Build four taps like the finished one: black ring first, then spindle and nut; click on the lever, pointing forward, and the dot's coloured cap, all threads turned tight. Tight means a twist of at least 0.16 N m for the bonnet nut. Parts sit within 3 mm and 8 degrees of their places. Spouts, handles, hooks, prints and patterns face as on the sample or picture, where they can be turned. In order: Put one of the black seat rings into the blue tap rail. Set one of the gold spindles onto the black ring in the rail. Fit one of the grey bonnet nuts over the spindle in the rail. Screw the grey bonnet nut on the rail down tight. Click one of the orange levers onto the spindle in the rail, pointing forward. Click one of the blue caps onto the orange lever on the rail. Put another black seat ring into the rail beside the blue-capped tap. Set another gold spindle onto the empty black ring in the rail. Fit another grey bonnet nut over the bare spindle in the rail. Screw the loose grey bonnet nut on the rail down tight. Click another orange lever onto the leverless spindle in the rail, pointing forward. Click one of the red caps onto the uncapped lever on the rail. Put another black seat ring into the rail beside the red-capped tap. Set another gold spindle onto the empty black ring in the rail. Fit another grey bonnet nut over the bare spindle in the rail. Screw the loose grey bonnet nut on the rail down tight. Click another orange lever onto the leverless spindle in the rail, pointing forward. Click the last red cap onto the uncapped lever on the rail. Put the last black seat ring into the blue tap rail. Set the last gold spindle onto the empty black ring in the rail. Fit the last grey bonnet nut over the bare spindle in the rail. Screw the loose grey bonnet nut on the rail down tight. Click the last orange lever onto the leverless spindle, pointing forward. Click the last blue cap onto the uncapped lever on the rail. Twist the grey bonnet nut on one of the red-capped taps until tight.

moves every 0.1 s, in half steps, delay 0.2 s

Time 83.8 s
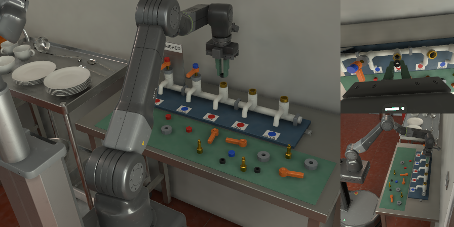C533 R534691594500600500583500445017e485603521

R500498497
hold
hold
hold
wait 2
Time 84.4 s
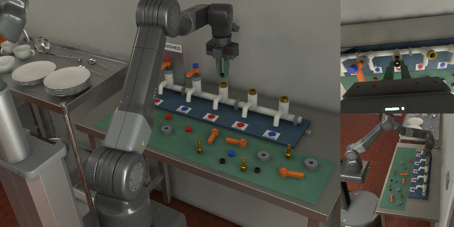C533 R534692594500600500583500445017e485603521

hold
R499514499
R499528499501500501500
R499530499
R500524497
R500518497
R500514497
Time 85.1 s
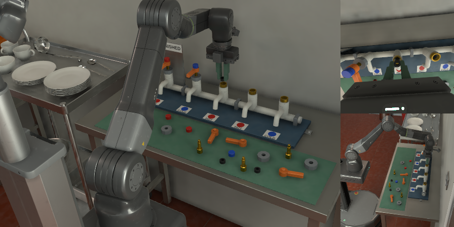C533 R534697594499600500583501445017e485604522

R499512499
R499512499
R499506499
R499500499
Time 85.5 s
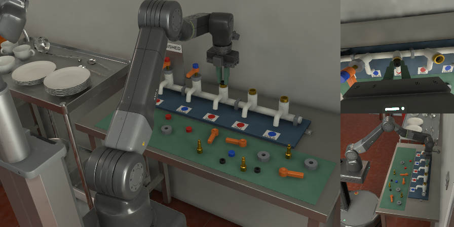C533 R534700594500600500583501445017e486605523

hold
R499498499
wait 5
R497498500
hold
hold
R497496500
R497494500
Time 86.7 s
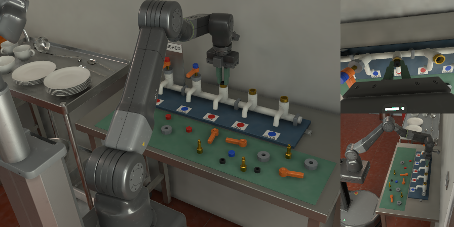C533 R534700594500600500583500445017e486605523

hold
hold
R499498499500500500500
hold
hold
hold
R499498499500500500512
R499496499
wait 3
R497498497
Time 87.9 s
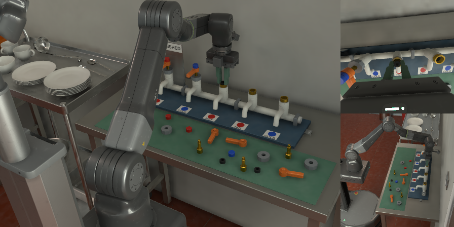C533 R533700594500600500583500445029e486605523

hold
R499498499
hold
hold
hold
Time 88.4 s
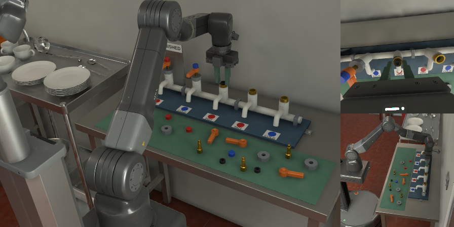C533 R533700594500600500583500445029e485605523

hold
R500498497
R501498496
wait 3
R497484494
R493470484
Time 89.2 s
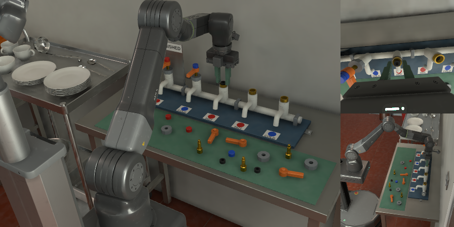C533 R534700594500600500583500445029e486605523

R482474456
R470490429500500500497
R464504410
R461512404
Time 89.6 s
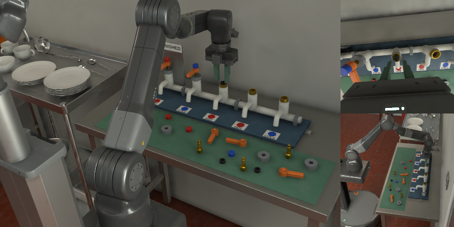C533 R531696588500600500583500445029e483597516

R461518402500500500500
R461518402
R461518402
R461516404
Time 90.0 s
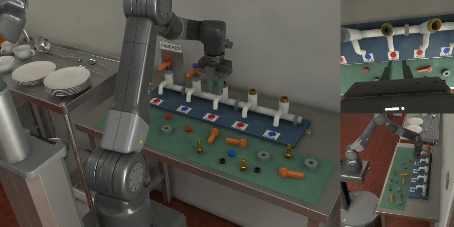C533 R523699568500600501583500445026e478586504

R461516404
R461518404
R461518404
R462516406
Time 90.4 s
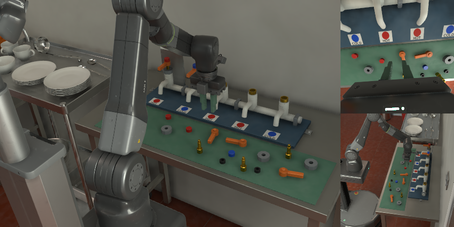C533 R515703548500600501583500445026e474579494

R469516422
R476514440
R484514460
R491512476
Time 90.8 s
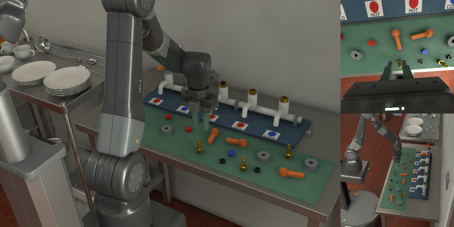C533 R509707530500600501583500445026e471575486

R495510489
R496508496
hold
hold
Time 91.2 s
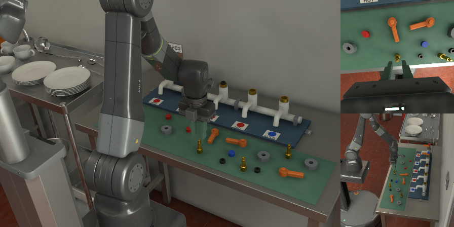C533 R507709525500600500583500445026e471575486

R501500499
hold
hold
R499498499
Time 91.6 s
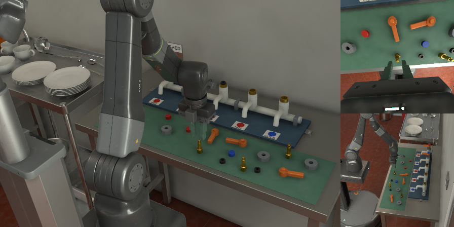C533 R507710525500600500583500445026e471575486

R497498500
hold
hold
hold
R499514499
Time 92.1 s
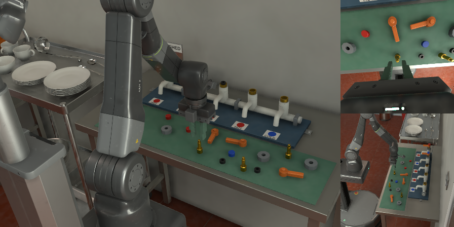C533 R507710525500600500583500445026e471575486

R499528499
R500536500
R500534500
R499528499
R499520499
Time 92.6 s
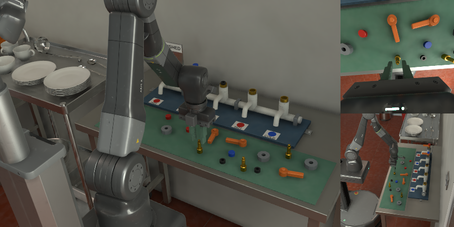C533 R507716525500600500583500445026e474578492

R499512499
R500508500
hold
hold
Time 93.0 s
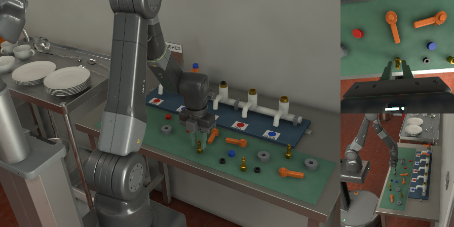C533 R506720525500600500583500445026e475580495

R499498499500500500474
hold
R499500499
hold
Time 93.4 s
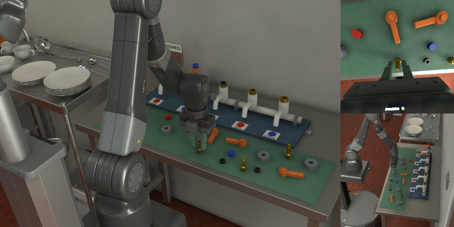C533 R506720525500600500583500445025e475580495

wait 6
R500502497
hold
hold
R503486506
R508470517
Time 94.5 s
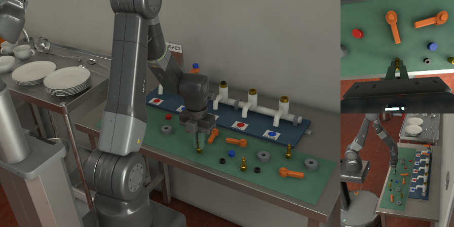C533 R506720525500600500583500445011e475580495

R520458544
R528454567
R532454583
R535454588
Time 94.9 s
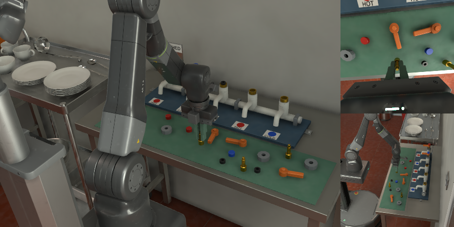C533 R510712534500600500583500445011e474579494

R536454590
R536454590
R536456590
R537456587
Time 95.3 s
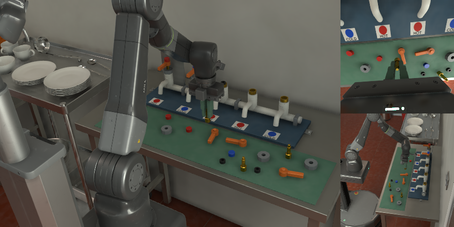C533 R518703554500600500583500445011e476582499

R538458588
R536460590
R536468593
R536474590
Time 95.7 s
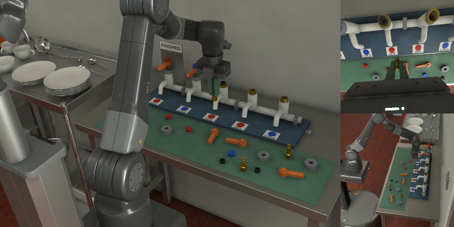C533 R525694573500600500583500445011e479589508

R532482577
R526490561
R516496540
R511500526
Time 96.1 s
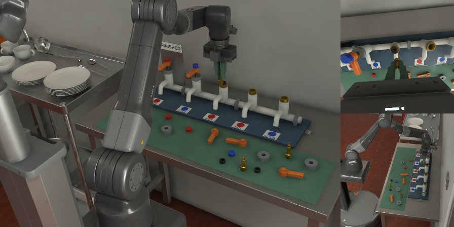C533 R532690592500600500583500445011e484599518

R505502514
R503504506
R500502500
hold
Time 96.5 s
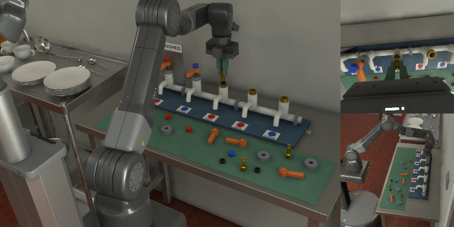C533 R534691595500600500583500445011e485603521

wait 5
R500496497
hold
hold
hold
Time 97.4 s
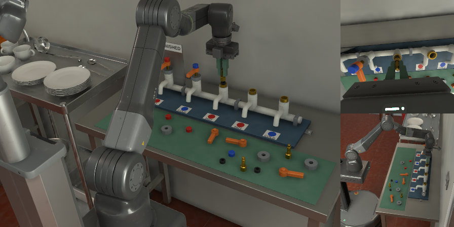C533 R534691594500600500583500445011e485603521

R499508499
R500516497
R500518497
R500514497
R499518499
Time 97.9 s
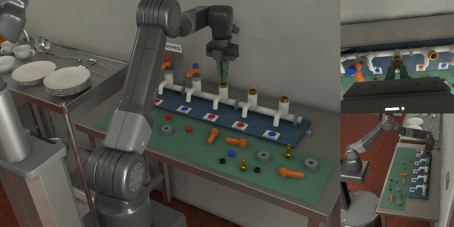C533 R534693594500600500583500445011e485603522

R500522500
R499524499
R500526497
R500526497
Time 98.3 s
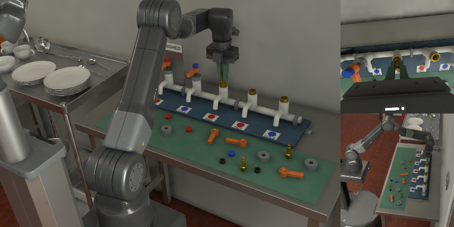C533 R534697594500600500583500445011e485604523

R499524499
R499510499
R499502499
hold
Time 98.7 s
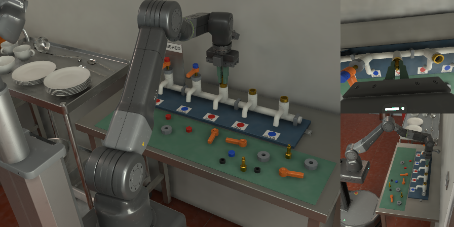C533 R534699594500600500583500445011e486605523

R499500499
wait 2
R500500497501500501513
hold
R500500497500500500500
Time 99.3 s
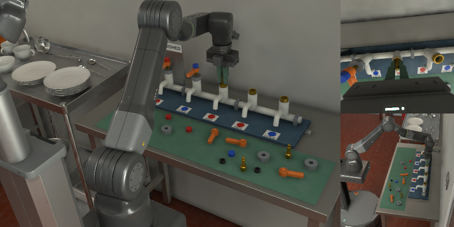C533 R534699594500600500583500445011e486605523

hold
hold
hold
R499480499
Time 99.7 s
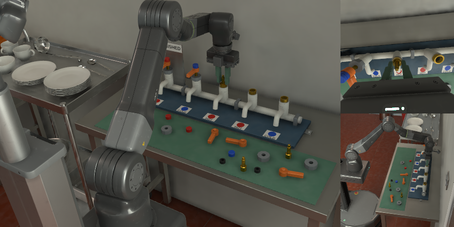C533 R534699594500600500583500445024e486605523

R499458499
R496434496
R489426491500498500500
R469446480500490500500
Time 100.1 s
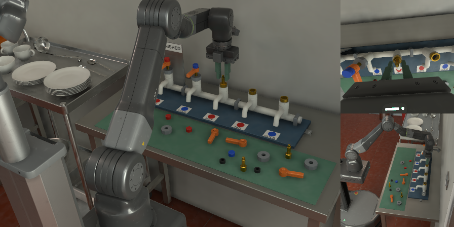C533 R533692594500600500583500445024e485602521

R448482466500478500528
R430516456500466500500
R422536450500460500500
R420544449500458500500
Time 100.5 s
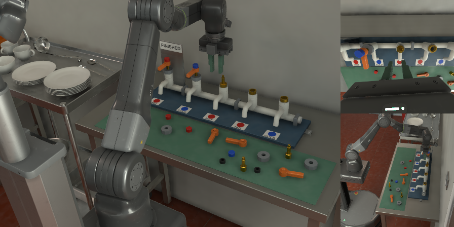C533 R524686588500600500591500458024e479594514

R420546449500458500500
R419546448500456500500
R419546448500456500500
R419544448500456500500
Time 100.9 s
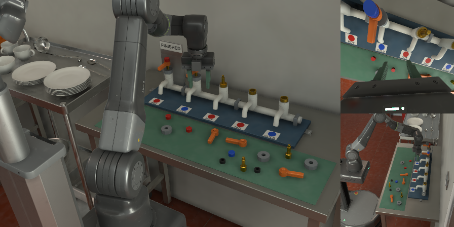C533 R507697577500600500599500488052e470587508

R420546449499458501500
R420546449499458501500
R425544450500460500500
R437536458501466501500
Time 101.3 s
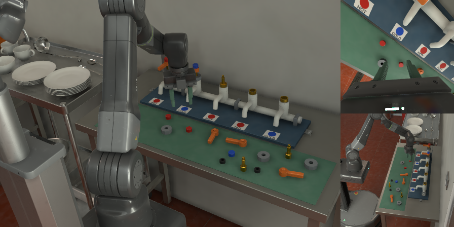C533 R490707566500600500598500520052e463584505

R453530468501474501500
R468524478
R480518485500496500500
R492512494
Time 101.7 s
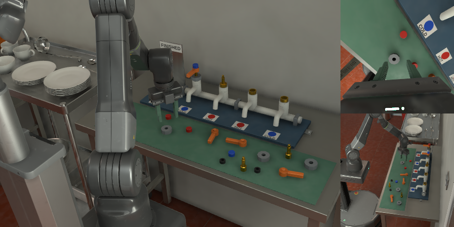C533 R479714559500600500592500538052e458583505

R497508497
R500504497
hold
hold
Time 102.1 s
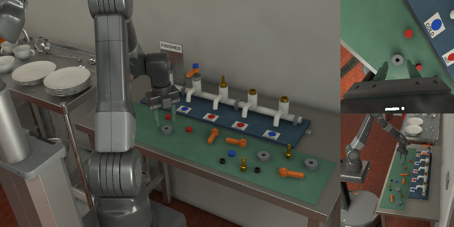C533 R478716558500600500592500539052e458584506

hold
R499516499
R499532499
R500536497
R501526499
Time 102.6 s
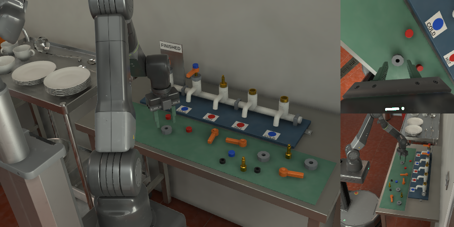C533 R478720558500600500592500539052e458585509

R501518499
R501510499500500500500
R500504497
hold
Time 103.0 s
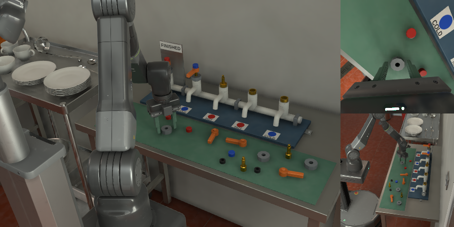C533 R478724559500600500592500539052e458588512

R500500497500500500478
hold
hold
hold
hold
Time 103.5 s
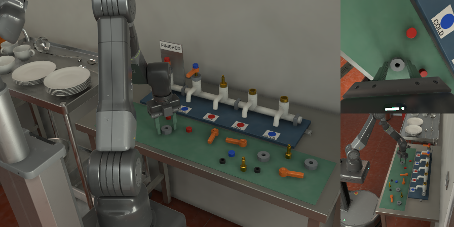C533 R478725558500600500592500539052e458588512

hold
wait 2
R503478500
R511458506500496500500
R536442520500468500500
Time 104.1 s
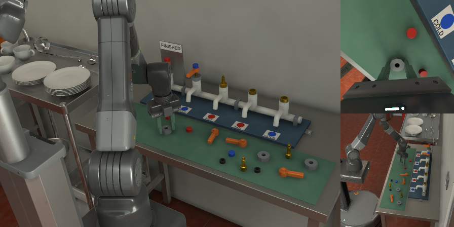C533 R478723559500600500592500539038e458587511

R560436537500438500500
R578434547500420500500
R584438550500412500500
R585440551500408500500
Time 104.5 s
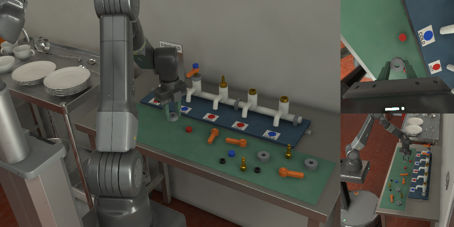C533 R492709567500600499565501576038e463585507

R585440551500408500500
R585442551503408500500
R585442551503408500500
R587448553501408499500
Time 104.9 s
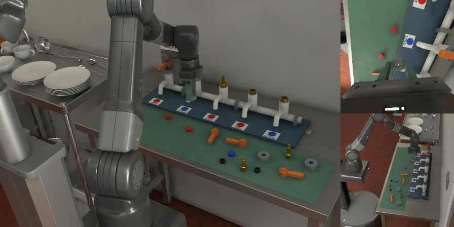C533 R507698578499600499512501599038e471588510

R587454553500410500500
R580470548500418500500
R570482541501432499500
R550492529501456499500
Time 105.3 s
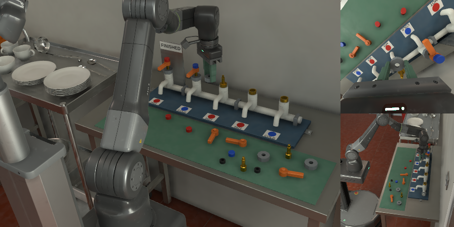C533 R525689589500600499449501586038e480596516

R531498518501478499500
R515502507500492500500
R508504503
hold
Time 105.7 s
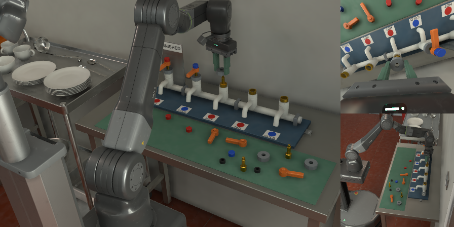C533 R533688594500600499432501573038e484602520

hold
hold
R497514497
R497528497
R499532499
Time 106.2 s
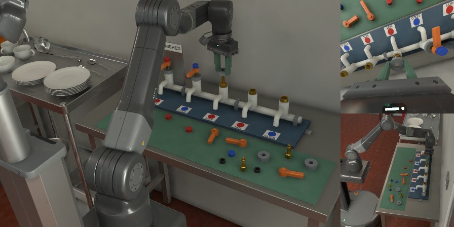C533 R534689594500600499432501573038e485603521

R499526499503500500500
R499526499
R500526497
R500534497
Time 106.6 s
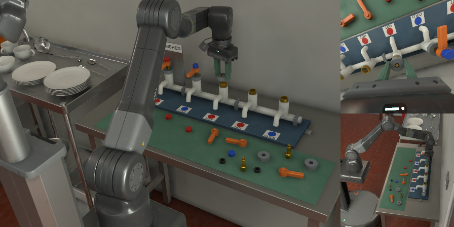C533 R534695595500600500432500573038e485604522

R500540497
hold
R499514499
hold
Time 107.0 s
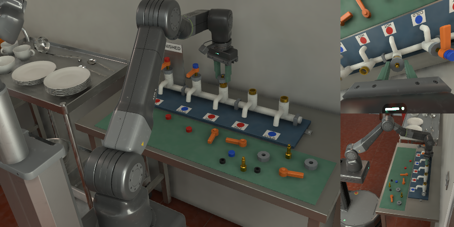C533 R534700595500600500432500573038e486606524

R497500497
hold
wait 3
R497500497500538500500
R497502497500580500500
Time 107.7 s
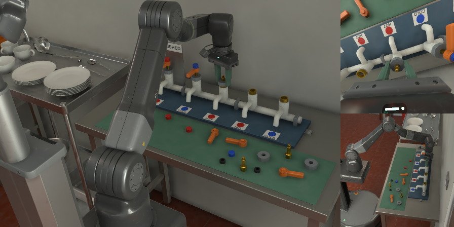C533 R534700595500600500434500575038e486606524

R497502497500604500500
R497502497500616500500
R497502497500620500500
R497502497500622500500
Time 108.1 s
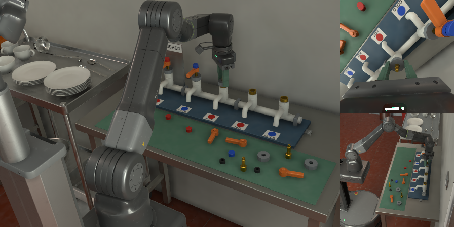C533 R534700595500600500494500600038e486606523

R497502497499622501500
R497502497499622501500
R497502497500622500500
R496502496499622501500
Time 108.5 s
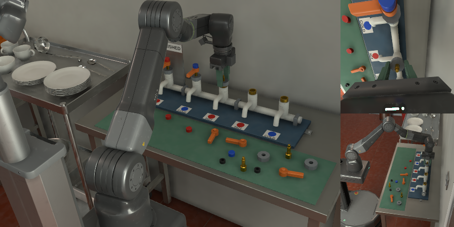C533 R534700595500600500574500568038e486606523

R496502496499622501500
R496502496499622501500
R496502496499622501500
R496502496499622501500
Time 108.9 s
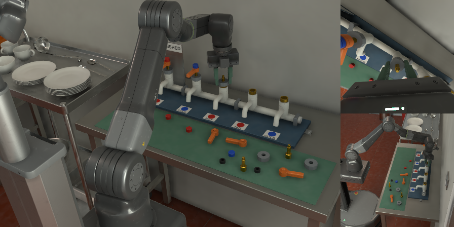C533 R534700595500600500599500486038e486605523

R496502496499620501500
R497502497500620500500
R497502497500622500500
R497502497501622501500
